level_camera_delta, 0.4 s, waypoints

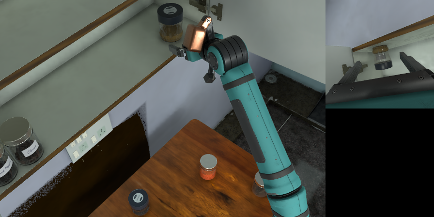R 42 684 840, -40 44 80, -90 0 -44, 110. Camera 2192, -4 77 64, 100 6 0

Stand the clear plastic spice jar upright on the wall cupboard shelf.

R502499497500500500500
